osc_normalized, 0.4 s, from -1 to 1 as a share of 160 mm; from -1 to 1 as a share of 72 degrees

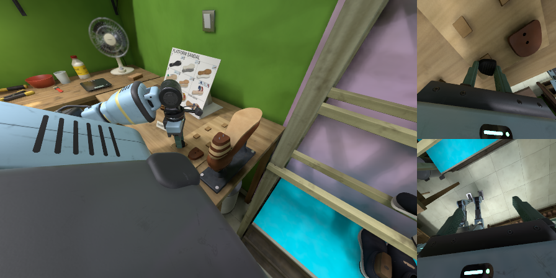R 367 -299 310, 0 0 -100, 0 -100 0, 110. L 324 479 29, 1 0 -100, -59 -81 -1, 35. Base. Head 55 42. Camera 177 68 424, 43 60 -67, 82 -58 0

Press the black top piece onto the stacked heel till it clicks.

[0.000, 0.000, 0.000, 0.000, 0.000, 0.000, -1.00, 0.010, -0.023, 0.341, 0.000, -0.001, 0.162, 0.54, 0.000, 0.000, 0.000, 0.000, 0.000]
